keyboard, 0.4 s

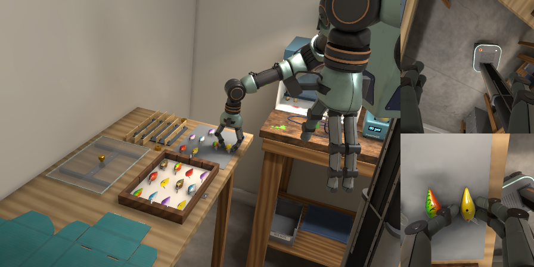R 162 745 1339, 0 100 -1, 93 0 -37, 26, tips 0 -22 146, 12 21 147, -12 21 147. L 214 303 529, 0 100 0, -9 0 100, 126, tips 0 75 145, 12 -74 147, -12 -74 147. Base. Camera 763, 3 46 89, 100 -7 0

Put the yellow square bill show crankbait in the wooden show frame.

R> x21 thumb 0 1 0 index 0 -6 0 middle 0 -1 0
